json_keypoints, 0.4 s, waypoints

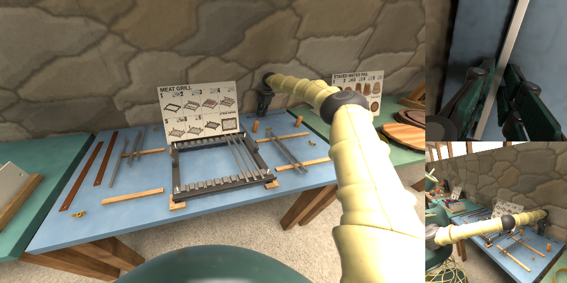R 1015 -359 20, 0 0 -100, -98 -21 0, 15. Base. Head -1 41. Camera 135 -2 522, 76 -1 -65, -2 -100 0
{"arm": {"points": [1015.3, -358.8, 139.6, 1032.6, -355.1, 19.6, 998.1, -362.6, 19.6]}, "base": [0.0, 0.0, 0.000], "head": [-0.018, 0.708]}

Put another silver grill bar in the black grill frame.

{"arm": {"points": [1015.5, -359.2, 146.1, 1025.5, -357.1, 26.1, 1006.0, -361.3, 26.1]}}
